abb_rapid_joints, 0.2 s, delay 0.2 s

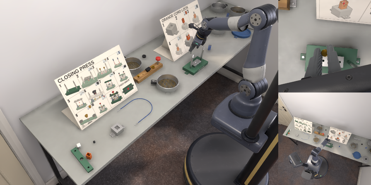R joints 14 19 97 8 43 139, 511 -87 144, 38 1 -93, 36 -92 14, 13. Torso joints 436. Base. Camera -168 1090 1060, 49 -51 -71, -72 -70 0
MoveAbsJ [13.6,18.7,97.3,8.1,42.7,138.9], vmax, fine, tool0;
g_MoveTo 12.8;
Set_torso [435.8];
Set_base [0.0,0.0,0.0];

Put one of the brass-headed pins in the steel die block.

MoveAbsJ [19.7,18.9,107.5,24.6,35.4,125.8], vmax, fine, tool0;
g_MoveTo 8.0;
Set_base [0.0,-0.1,0.0];
